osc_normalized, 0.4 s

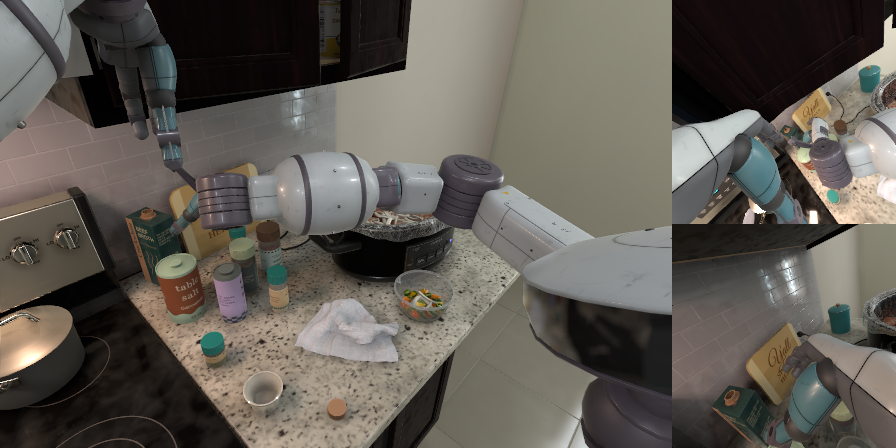R 896 167 219, 62 46 -64, 59 -81 0, 90, tips 22 3 153, 30 113 155, 6 114 154. L 657 224 467, 0 0 -100, -100 0 0, 119, tips 21 14 152, 30 -130 154, 6 -130 154. Camera 136 278 620, 73 -45 -51, -52 -85 0

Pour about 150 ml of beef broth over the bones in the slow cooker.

[0.113, 0.232, -0.100, 0.001, -0.034, -0.141, -0.52, 0.000, 0.000, 0.000, 0.000, 0.000, 0.000, 0.000, 0.000, 0.000, 0.000, 0.001, 0.000, 0.000, 0.000, 0.000, -1.00, 0.000, 0.000, 0.000, 0.000, 0.000, 0.000, 0.000, 0.000, 0.000]
